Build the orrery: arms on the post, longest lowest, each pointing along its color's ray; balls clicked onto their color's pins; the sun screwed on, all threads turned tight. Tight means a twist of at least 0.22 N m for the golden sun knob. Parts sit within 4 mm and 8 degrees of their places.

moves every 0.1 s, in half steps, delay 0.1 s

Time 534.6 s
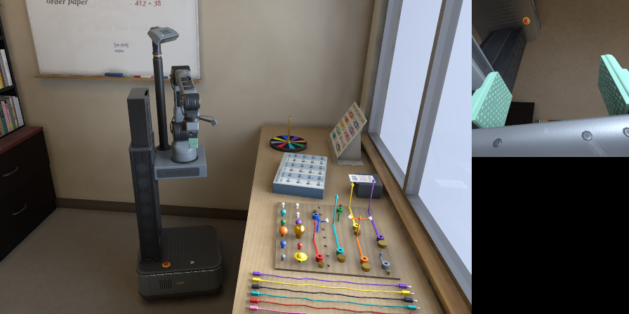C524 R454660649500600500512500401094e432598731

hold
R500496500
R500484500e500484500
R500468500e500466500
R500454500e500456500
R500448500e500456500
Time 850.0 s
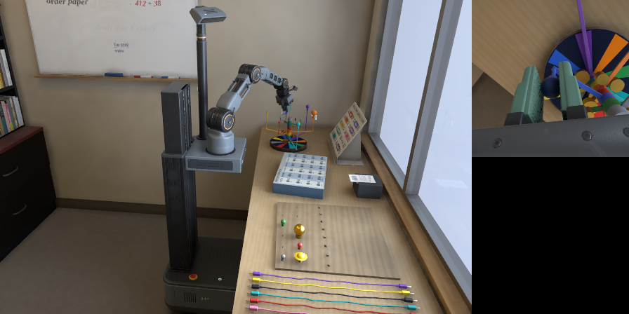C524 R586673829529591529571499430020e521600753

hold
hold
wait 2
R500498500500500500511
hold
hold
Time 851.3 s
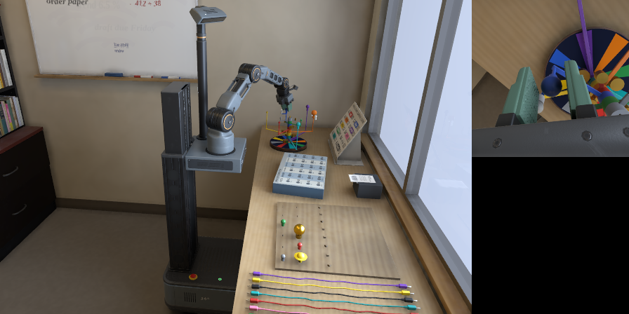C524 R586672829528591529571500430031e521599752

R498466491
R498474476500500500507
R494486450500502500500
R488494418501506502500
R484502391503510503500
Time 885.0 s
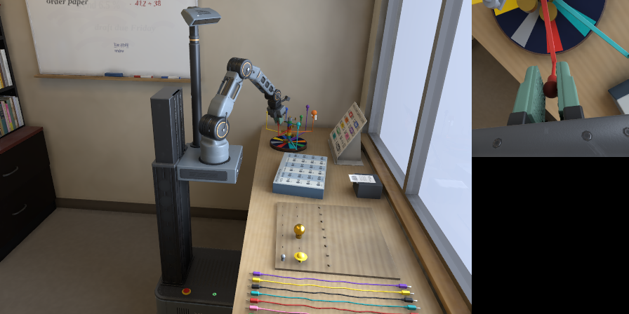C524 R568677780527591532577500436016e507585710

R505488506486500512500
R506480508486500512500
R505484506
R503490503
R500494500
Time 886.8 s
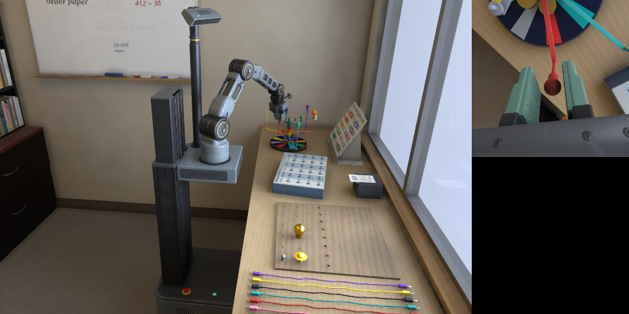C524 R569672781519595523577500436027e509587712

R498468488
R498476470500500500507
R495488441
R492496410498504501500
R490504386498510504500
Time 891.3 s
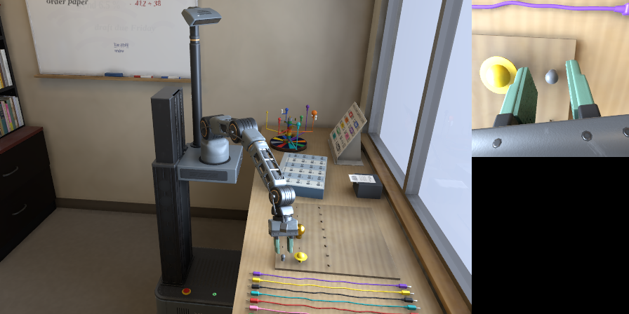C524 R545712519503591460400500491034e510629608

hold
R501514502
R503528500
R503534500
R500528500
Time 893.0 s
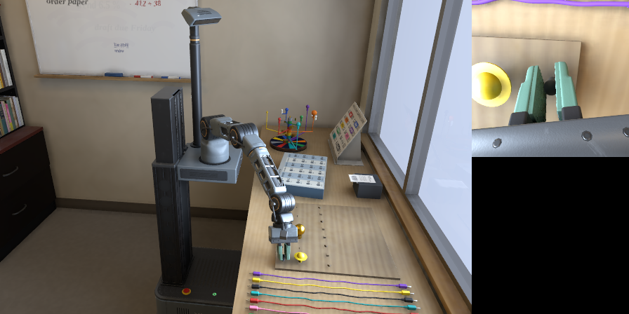C524 R545719519504591459400500491014e510634607

R501472507
R505462527
R510460555
R517458585501496502500
R522460610501494502500
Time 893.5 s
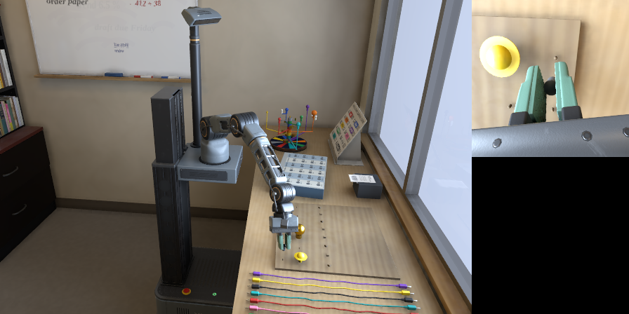C524 R547711527504591459400500490014e511623610

R524464624504492502500
R525468628504488502500
R526470630505486503500
R525472631505482503500
R525474631505478503500
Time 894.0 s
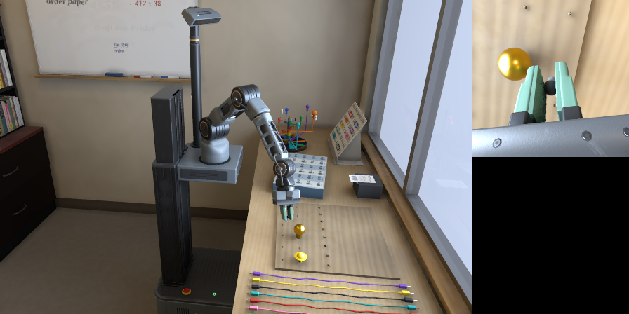C524 R553701560506592462402498480014e512599627

R527476631507476502500
R526478627508476504500
R525478623505476503500
R524478624505474503500
R526478630507474502500
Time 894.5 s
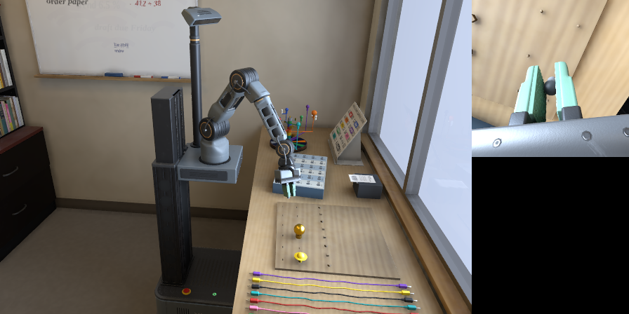C524 R559695594512594468409497459014e511585645

R526478633507472502500
R523478632504472502500
R520476632504474502500
R522476634506474500500
R522476634504472499500
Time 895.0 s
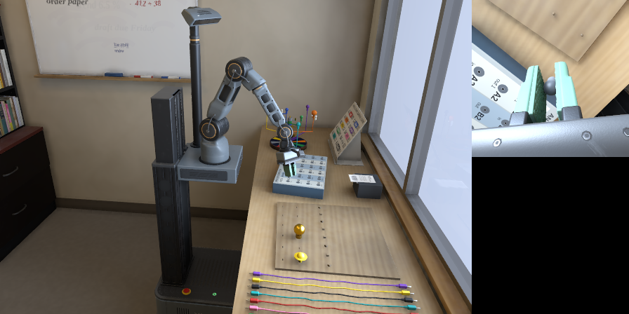C524 R565688629517595475421498438014e506577662

R520478632504472499500
R517476635504472499500
R518476636503472500500
R517476635503472500500
R516476636503472497500
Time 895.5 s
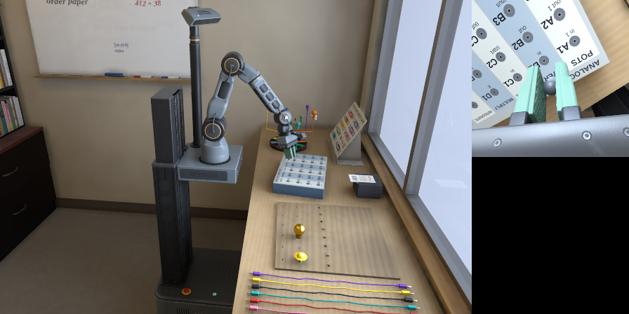C524 R569682664523595482439499420014e498573675

R514474637503472497500
R513474636503472497500
R512476634502474499500
R511476637500472497500
R511474637502472496500
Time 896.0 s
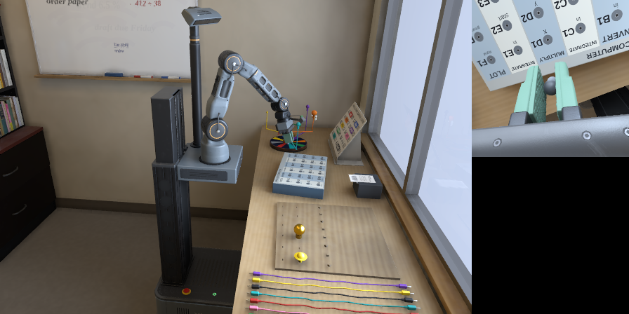C524 R572675700529595489461501408014e496573682

R508474637502472496500
R506476634499474496500
R506476634499474496500
R506476637500474494500
R506476637500474494500
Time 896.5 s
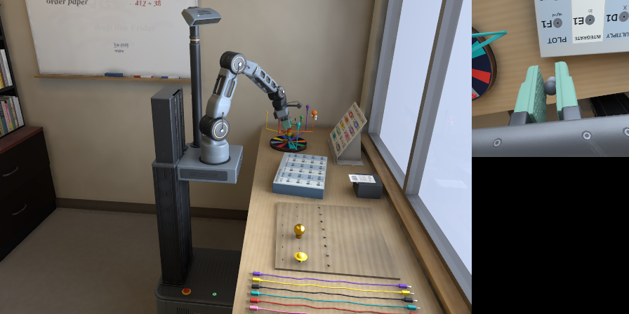C524 R574668736535594496485501401014e499575692

R504478635499476496500
R504480638499478496500
R504484638499482496500
R504486638499484496500
R503492636500488497500
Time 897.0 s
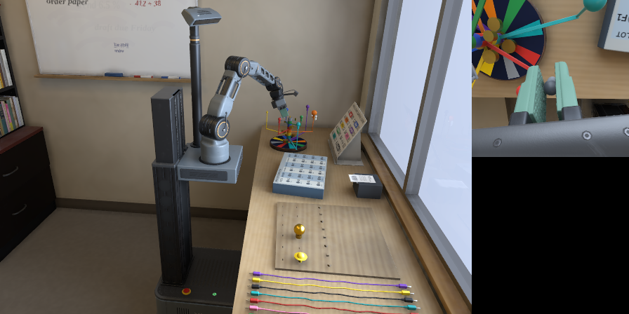C524 R574663772539592501504500400014e504583708

R502502629500492497500
R502514611
R503526584502498499500
R503534550
R501534520
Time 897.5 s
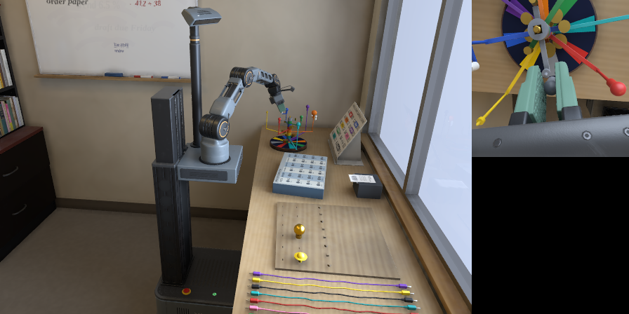C524 R574666800540591503509500400014e510599728

R501522504
R502510499
hold
hold
R500500500
hold
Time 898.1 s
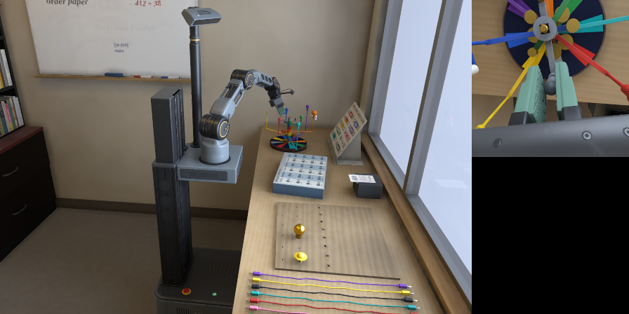C524 R574671802540591504509500400014e511603730

hold
R499504498
R497506500
R497508500
R497508500
R500510500
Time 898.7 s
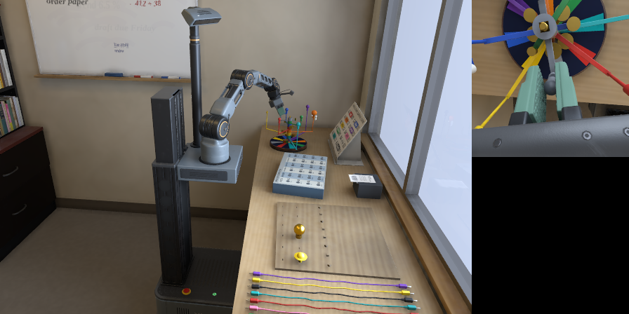C524 R574672802540591504509500400014e511603730

R500510500500500497500
R500514500501500486500
R499516498502500477500
R500520500502500477500
R503524500501500483500
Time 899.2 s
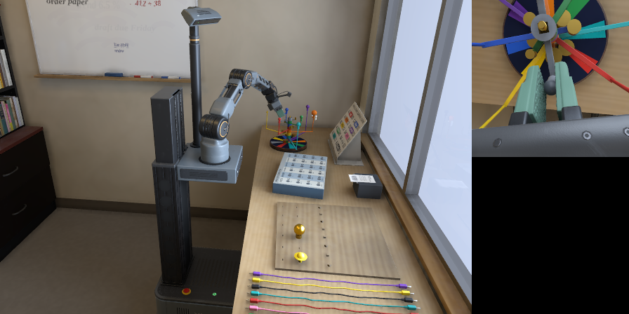C524 R574675802551586505509500400014e509602731

R506520500501500492500
R508516501498500501500
R507502499497500518500
R506488500497500534500
R504484502498500528500
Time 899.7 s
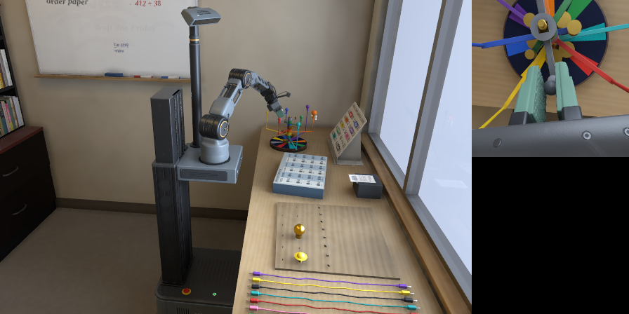C524 R574675802548587504509500400014e508602731

R503488500
hold
R500496500
hold
hold
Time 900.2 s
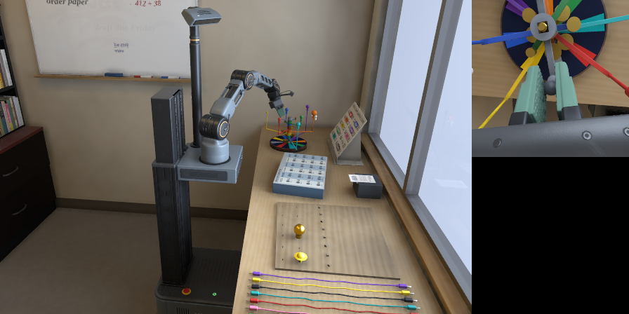C524 R574673802541591504509500400014e511603731

hold
R500500500500500500511
hold
hold
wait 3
R499496498
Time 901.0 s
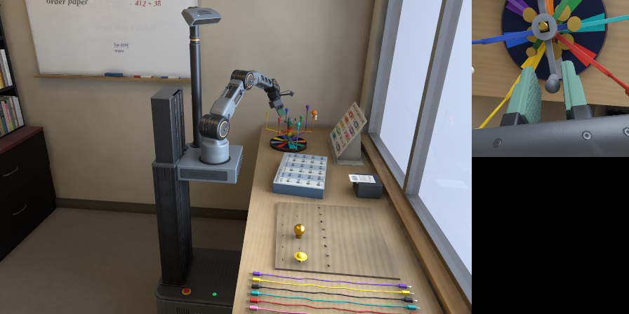C524 R574673802541591504509500400025e511604731

R499482498
R500468497500500500539
R501458489
R502454472
R502460438
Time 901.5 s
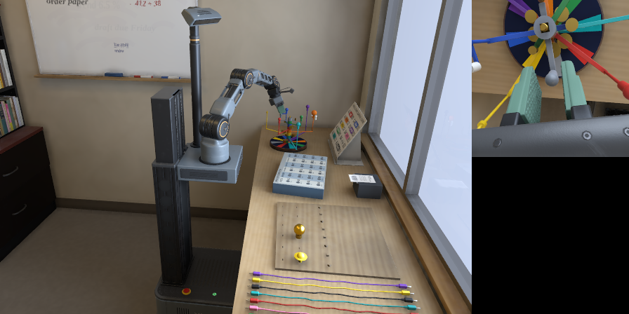C524 R574667801541591504509500400028e510601729

R504472405500502500500
R504488381500504500500
R505498370498508501500
R504506366500510503500
R504512366500512503500
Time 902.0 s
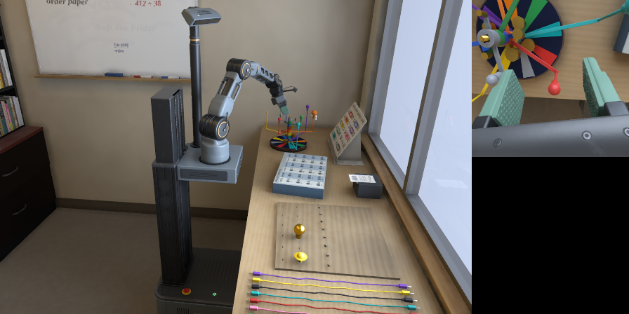C524 R575661776541591503506500400064e505585712

R504516363498514501500
R506518364497516503500
R505518367497518503500
R505520367498520501500
R504522366498520501500
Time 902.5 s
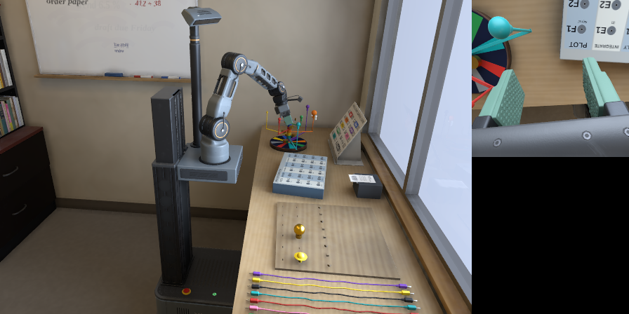C524 R577665739539592497493500400064e500576695

R504522366497520503500
R503522364497520503500
R501520365497520500500
R501520365497520500500
R500522364497522500500
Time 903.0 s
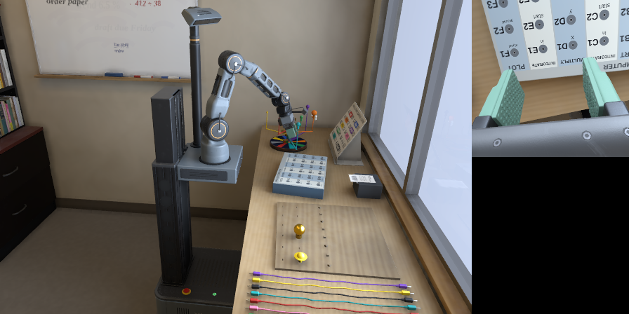C524 R577671704537592489476498403064e496573684

R500522364497522500500
R500520367496520498500
R496520365496520498500
R494522363497520500500
R494522363496520498500
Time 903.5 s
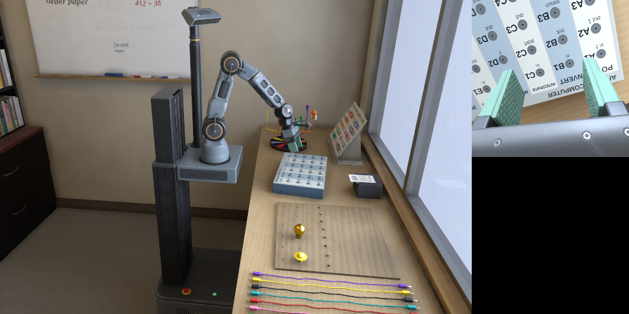C524 R577677668534592481458497409064e497573676

R496520362497520497500
R493520365497520497500
R493520365496520498500
R491520366495520497500
R490520364496520495500
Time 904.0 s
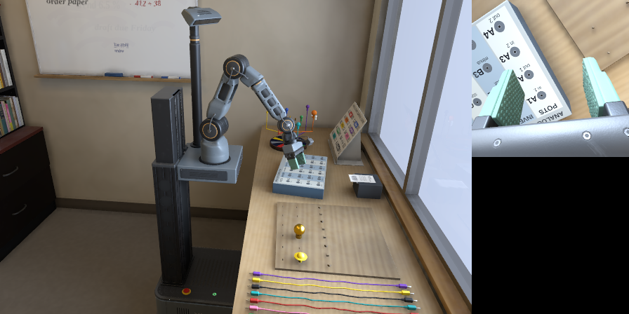C524 R575682632532591474442497418064e503576666

R487520361496520495500
R487520361496520495500
R486520363496520495500
R485520361496520495500
R484520364496518495500
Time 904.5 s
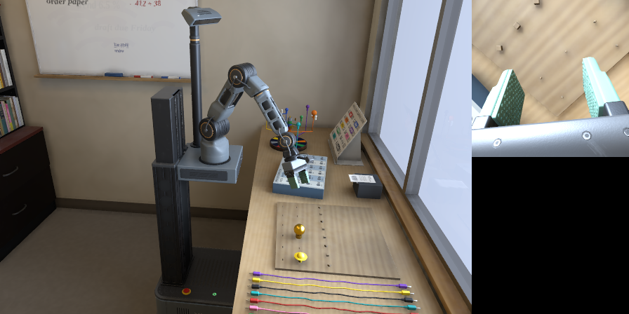C524 R571688596530589466428497430064e509582650

R484520364496518495500
R483522362496518495500
R483524362496516495500
R483526362496514495500
R483528365496512495500
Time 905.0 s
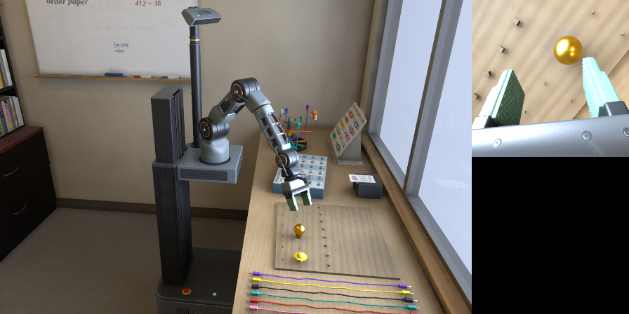C524 R566694560528587459418499443064e512595631

R484532367497510497500
R484534372499506498500
R487536388499504498500
R491538408
R495538441
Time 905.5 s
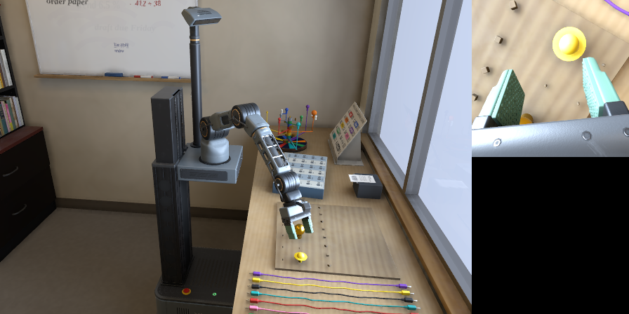C524 R561702527526586456414500449064e512617613

R500534469497500500500
R501520489
R502510496
hold
R501502502
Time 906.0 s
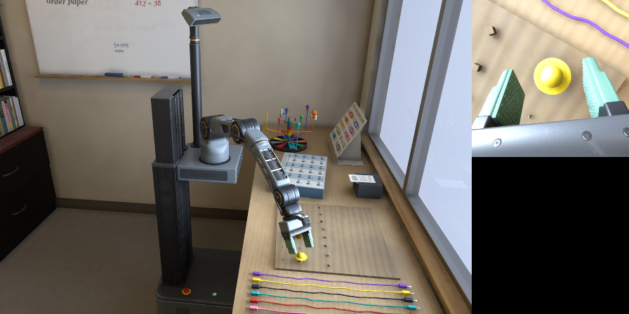C524 R560709518526585455414500449064e512630609

hold
hold
R501518502
R501534502
R500540500
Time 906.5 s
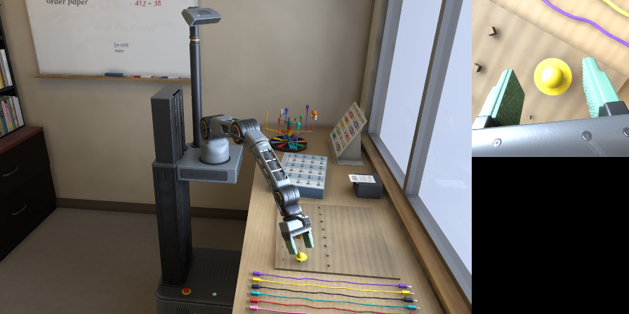C524 R561710518526585455414500449064e512630609

R500532500
R500518500
R500506500
hold
R498500501500500500460
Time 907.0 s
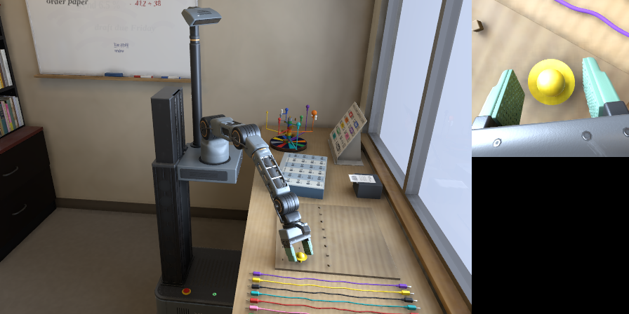C524 R561717519526585455414500449064e513635608

R500500500500500500460
R500500500500500500460
R500500500500500500460
R500498500500500500460
R500500500500500500460
R500500500500500500490
